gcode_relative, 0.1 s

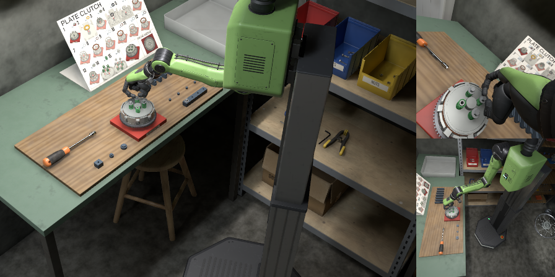R 490 -249 965, 0 0 -100, 96 -27 0, 0, tips 10 38 106, 25 54 108, 6 44 69, -10 41 62. Base. Camera -66 1304 2317, 13 -71 -69, -98 -21 4

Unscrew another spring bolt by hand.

G91 G1 X0.0 Y0.0 Z0.0 A0.0 B0.0 C0.0 S1.8
M100 (thumb) 2.2 -0.4 0.0
M100 (index) -1.5 0.9 -0.2
